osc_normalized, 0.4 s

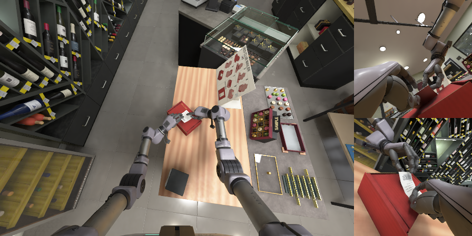R 581 -136 943, 11 21 -97, 45 86 23, 0, tips 33 78 95, 26 110 121, 5 40 64, -11 38 59, -27 36 54. L 558 -29 988, 60 -67 -42, -28 32 -91, 16, tips 15 -31 124, 22 -62 125, 5 -62 125, -11 -40 66, -27 -38 59. Base. Head 0 66. Camera 220 0 1748, 41 0 -91, 0 -100 0

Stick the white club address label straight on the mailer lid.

[0.000, 0.000, 0.000, 0.000, 0.000, 0.000, 1.00, 0.000, 0.000, 0.000, 0.000, 0.000, 0.000, 0.000, 0.000, 0.000, 0.000, 0.000, 0.000, 0.000, 0.000, 0.000, -0.028, 0.037, 0.003, 0.025, 0.024, 0.011, 0.66, 0.000, 0.000, 0.000, 0.000, 0.000, 0.000, 0.000, 0.000, 0.000, 0.000, 0.000, 0.000, 0.000, 0.000, 0.000, 0.000, 0.000, 0.000, 0.000, 0.000]
